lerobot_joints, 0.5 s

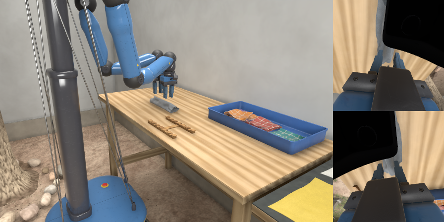R joints -23 9 100 2 -108 -67, 452 -47 88, 0 3 -100, 100 2 0, 32. L joints -21 7 102 2 -109 -68, 450 69 89, 0 -3 -100, -100 -2 0, 32. Torso joints 733. Base. Camera -331 -1233 478, 52 79 -32, 84 -54 1
{"right_j1.pos": -23.4, "right_j2.pos": 9.0, "right_j3.pos": 99.8, "right_j4.pos": 1.8, "right_j5.pos": -108.1, "right_j6.pos": -67.4, "right_grip.pos": 34, "left_j1.pos": -20.7, "left_j2.pos": 7.5, "left_j3.pos": 101.8, "left_j4.pos": 1.7, "left_j5.pos": -108.9, "left_j6.pos": -67.6, "left_grip.pos": 34, "t1.pos": 733.1, "forward.pos": 0.0, "left.pos": 0.0, "turn_left.pos": 0.0}

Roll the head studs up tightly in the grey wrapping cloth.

{"right_j1.pos": -23.4, "right_j2.pos": 8.9, "right_j3.pos": 98.7, "right_j4.pos": 1.8, "right_j5.pos": -106.9, "right_j6.pos": -67.5, "right_grip.pos": 34, "left_j1.pos": -20.7, "left_j2.pos": 7.4, "left_j3.pos": 100.6, "left_j4.pos": 1.7, "left_j5.pos": -107.7, "left_j6.pos": -67.6, "left_grip.pos": 34, "t1.pos": 771.0, "forward.pos": 0.0, "left.pos": 0.1, "turn_left.pos": 0.0}
